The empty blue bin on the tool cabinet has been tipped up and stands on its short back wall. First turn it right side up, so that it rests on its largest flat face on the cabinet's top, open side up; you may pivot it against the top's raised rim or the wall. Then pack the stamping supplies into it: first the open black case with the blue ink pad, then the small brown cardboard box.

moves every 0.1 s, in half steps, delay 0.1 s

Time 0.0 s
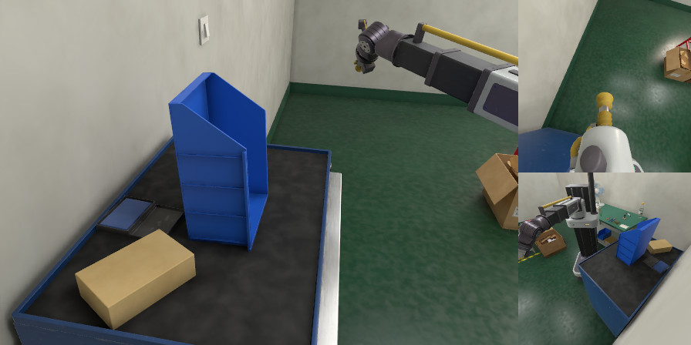C530 R578583567503563578593470520040e590556509

hold
R496500490497498500500
R489500472494496500500
R479502445490494499500
R471502422484492499500
R466502404480490497500
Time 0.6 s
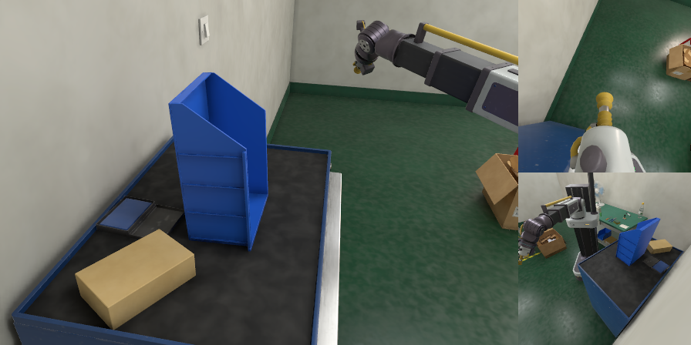C530 R574584557501568574592471526040e588555502

R466500392477488497500
R465502385476486496500
R462502385477486497500
R461502387480486500500
R459502388482486501500
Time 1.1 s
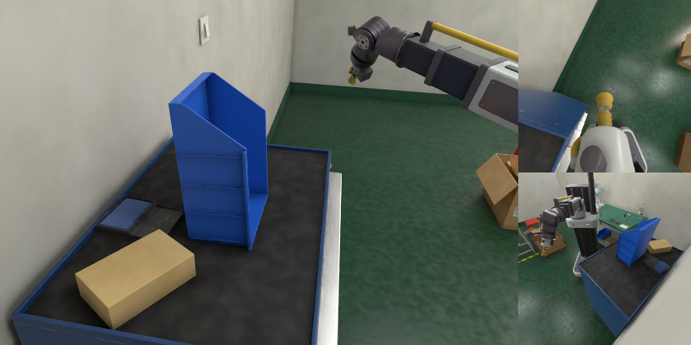C530 R564584526494581558587476542040e584550483

R457502388484486501500
R454502391487486504500
R451502391489486508500
R449502392490486510500
R451500391490484510500
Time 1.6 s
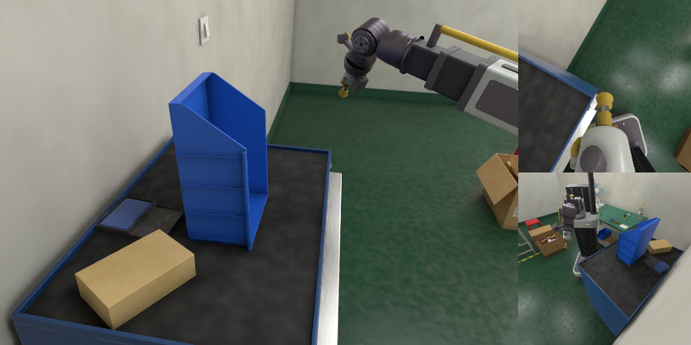C530 R551585499483586549582485555040e579549463

R454500391490484510500
R457502388490484510500
R455502390490484513500
R454502391491482514500
R449500392493482518500
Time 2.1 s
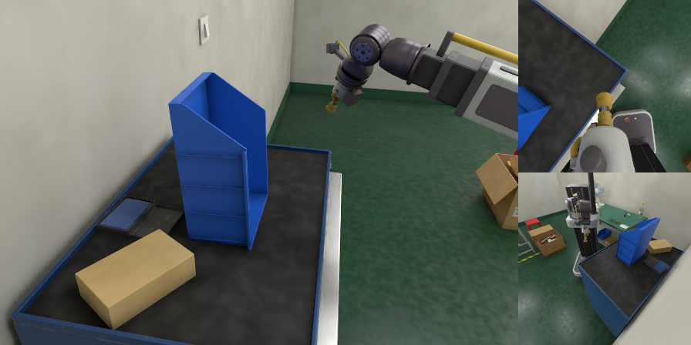C530 R541585474470587540575496566040e577549443

R444502395493482521500
R438502398494482523500
R435502401494482525500
R432502401494482528500
R432502404494482528500
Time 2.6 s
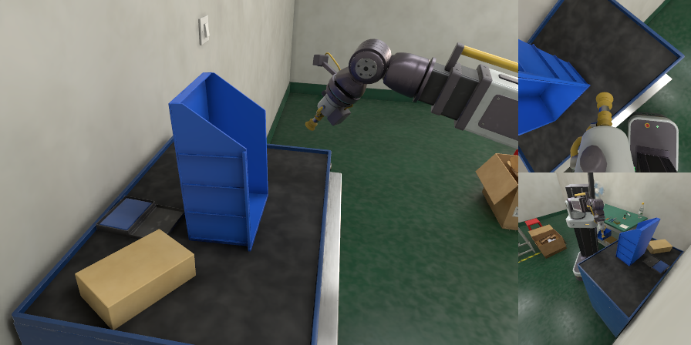C530 R524586446445579529562515577040e574552426

R434502402494480528500
R439500405493480527500
R447502406493482527500
R459502422493486521500
R470500439494488517500
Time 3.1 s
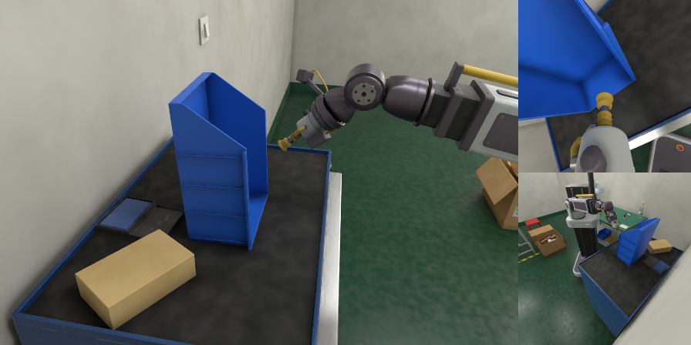C530 R510586423427566516546531583040e570558412

R483500463496492510500
R493500484
hold
hold
R490500501501500510500
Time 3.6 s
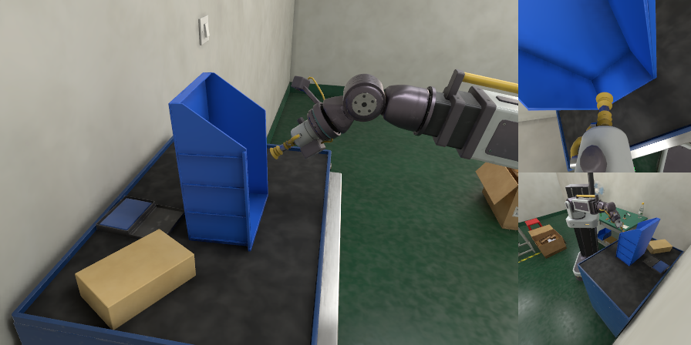C530 R509586420424564513543533584040e570559410

R476502501503500520460
R459504504506500528500
R443504505507498535500
R426504508507498538500
R414506512506500540500
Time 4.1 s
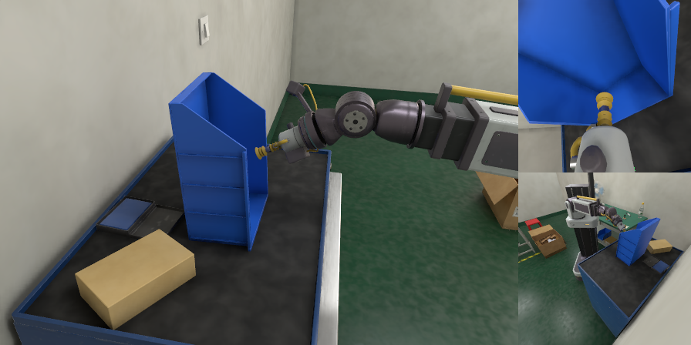C530 R495587422410540515532539586000e565567410

R405506515507500538500
R402506515507500535500
R412506514506500528500
R428506512503500520500
R449506508500500511500
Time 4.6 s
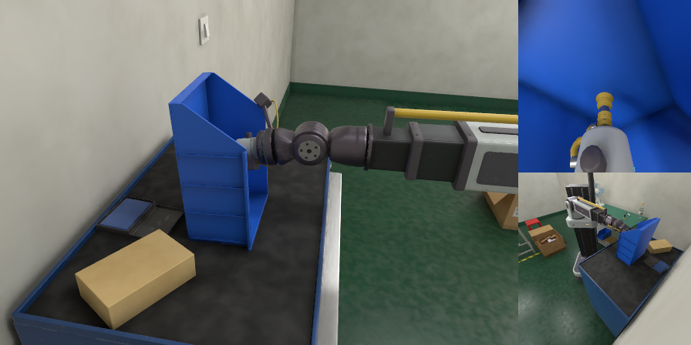C530 R474588425403517516522542588000e547579413

R466504506500500506500
R483502503
hold
hold
R500498500
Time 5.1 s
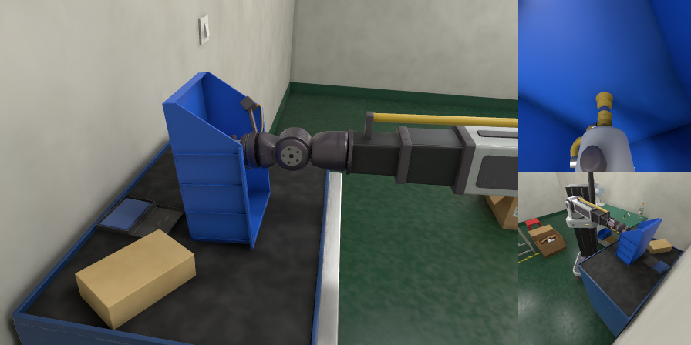C530 R471589426402515516521543588000e542581414

hold
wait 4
R501482501500500492500
R501468504499500484500
R500460517497502475500
R497468531496504467500
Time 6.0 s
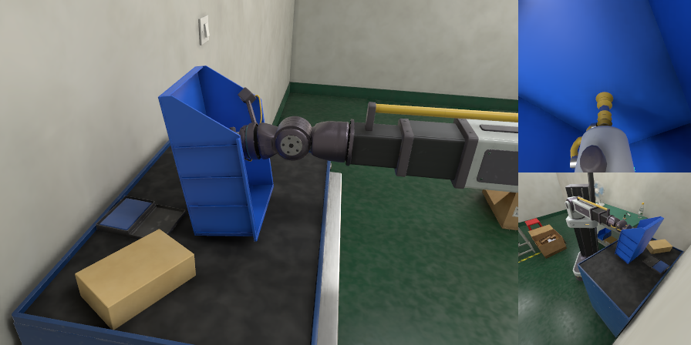C530 R471584427404524516525541588000e541573415

R497480545497506463500
R498494558497506460500
R498502564497506460500
R497504565496506462500
R498506564496506462500
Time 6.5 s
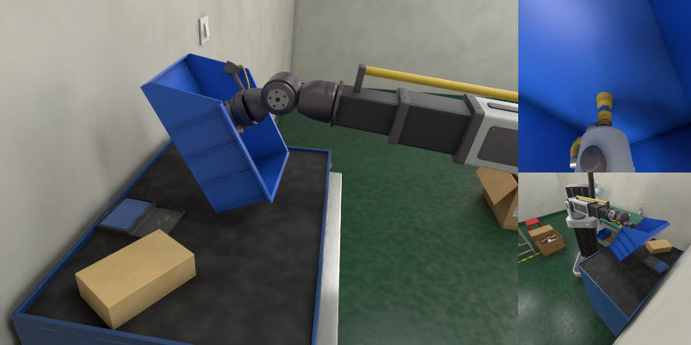C530 R470583441418554520542533585000e534559425

R501508561494506460500
R503512559494506460500
R503518554493504462500
R501526547493504462500
R503534540492502460500
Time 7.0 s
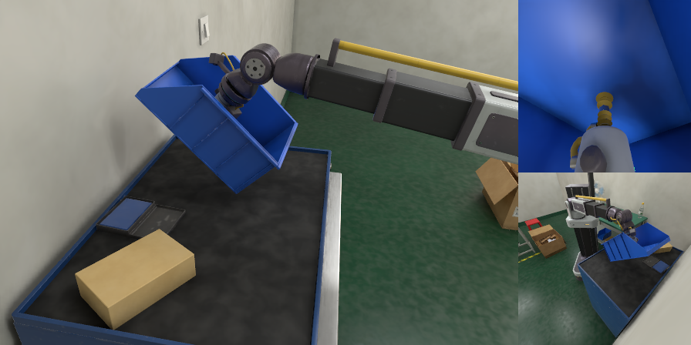C530 R470587455440578519554521581000e523553438

R501542533490500462500
R503550528490500462500
R501558521490498462500
R501564513489498460500
R501566510487498462500
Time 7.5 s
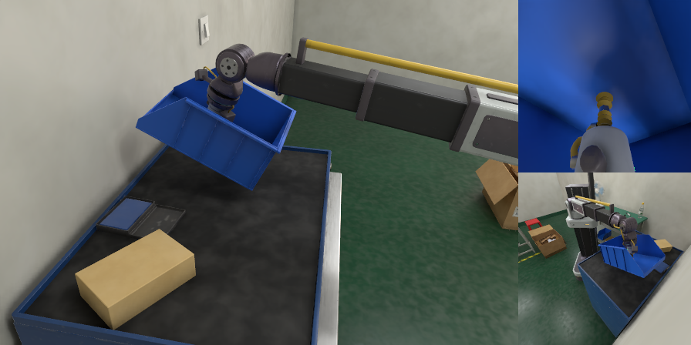C530 R471600461469594511558510581000e509557448

R501568510489496463500
R500568508489496463500
R500566508490496465500
R500552506490498470500
R501538504493498479500
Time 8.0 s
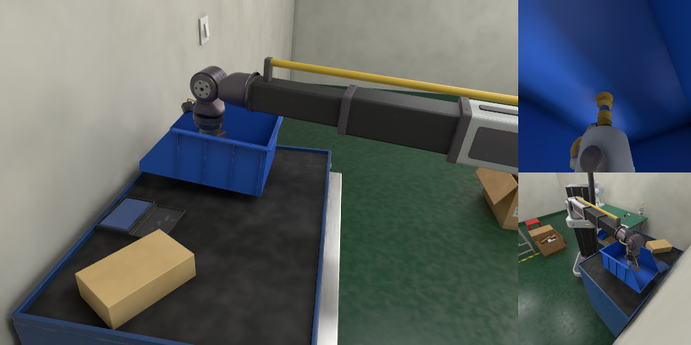C530 R471617463498600501558500582000e495569454

R501520501496500487500
hold
hold
hold
R500504500
R500512500
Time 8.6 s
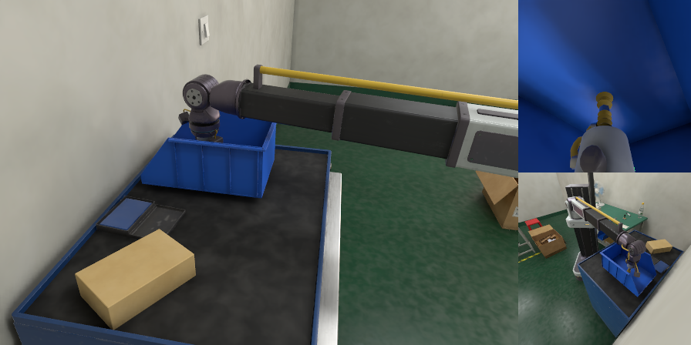C530 R471620463503600500557498582000e493572455

R501516501499500499500
R501516501
R500516500
R500516500
R500510500
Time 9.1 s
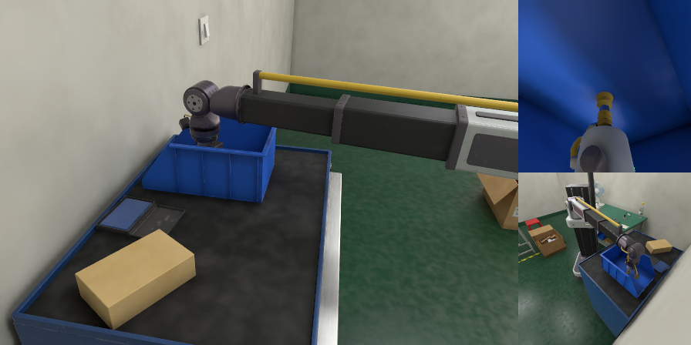C530 R471625464504600499557499582000e493576456

hold
R500502500
hold
hold
R500504500499500501530
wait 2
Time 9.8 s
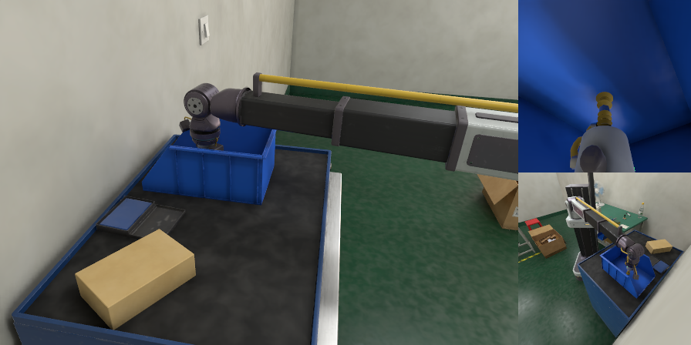C530 R471625464503600499557500582000e493577456

hold
R500500500
hold
R500490500
R500472500501502501500
R500450500504506510500
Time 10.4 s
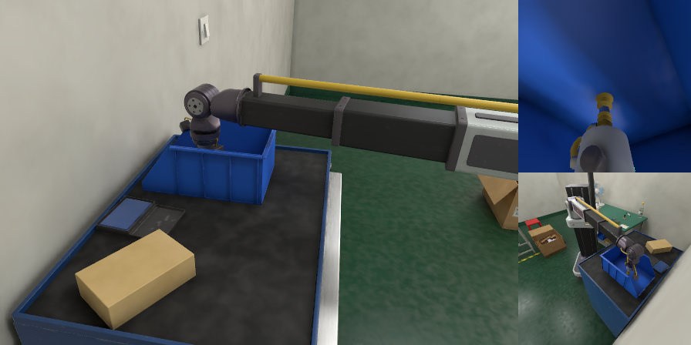C530 R471624464503600498558500582040e493575456

R500434500508510520500
R503426500508514528500
R501420499510516533500
R501416499508516534500
R497416497508516534500
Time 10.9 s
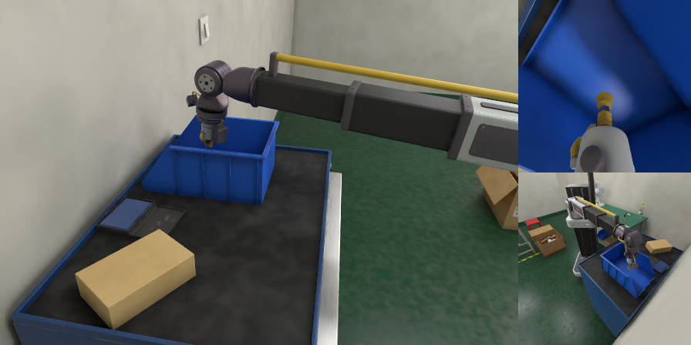C530 R471607463483598506565507576040e504560452

R493414484507514535500
R486416466504514535500
R478420441501512533500
R472434421499508524500
R468456405496506518500
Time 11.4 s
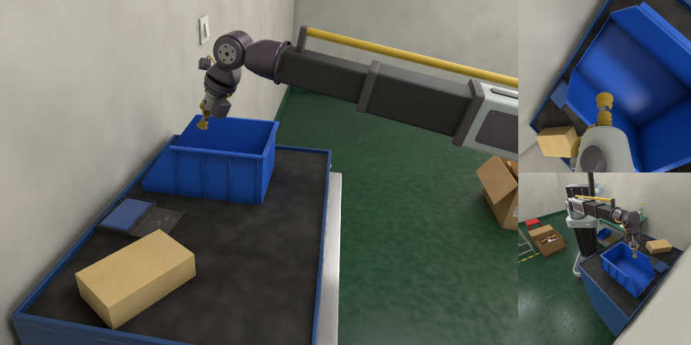C530 R468586455457589513569523568040e512546439

R466480398491506514500
R469508398490508510500
R475534404489508506500
R479560411487508504500
R483578424487508501500
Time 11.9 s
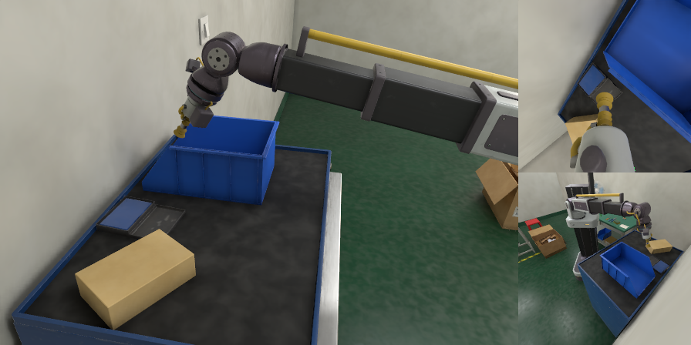C530 R460588428449586509571536560040e509550420

R486588435489510497500
R489590443490510496500
R492576455490508496500
R496558467
R499538479496502499500
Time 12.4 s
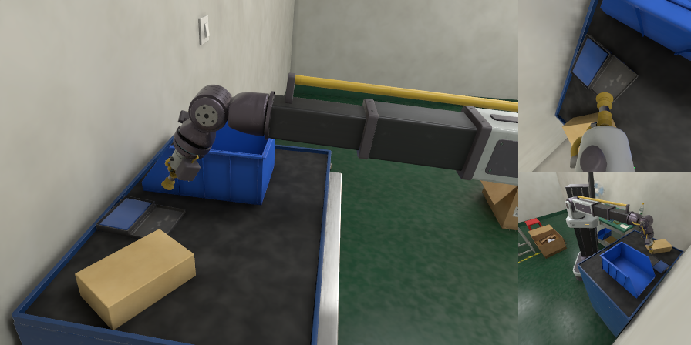C530 R457608415452588506576538552040e505567410

R500516489497502500500
R500504497
hold
hold
hold
R496504501499500490500
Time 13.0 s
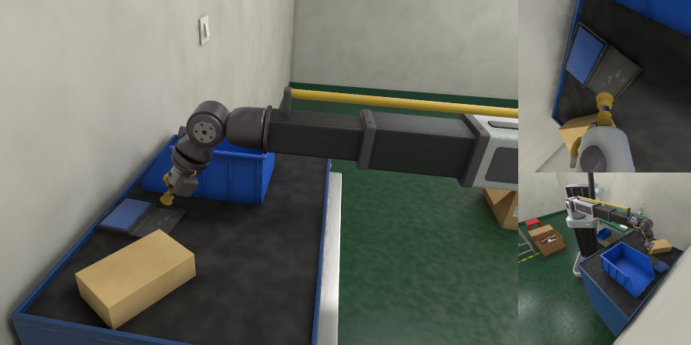C530 R457610414452588505577539551040e505569409

R489508503499500479500
R483510503497500469500
R482512504496500465500
R482512504496500462500
R482514504496500462460
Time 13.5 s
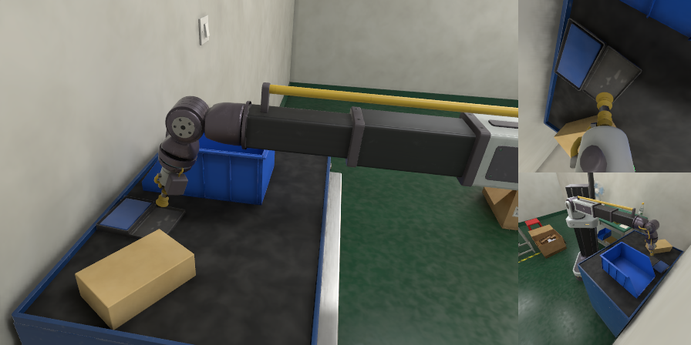C530 R454612415472596503583523550040e490567411

R482516504496500462500
R484522504496500465500
R489538503497500475500
R493552501499500487500
R499548501
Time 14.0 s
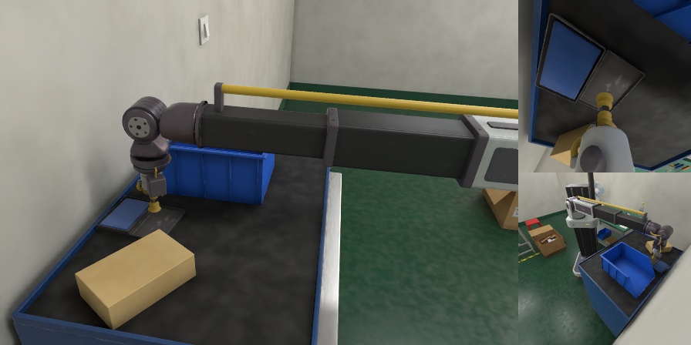C530 R450621415500600500587500550000e475573413

R500534500
R501518499
hold
R500502500
hold
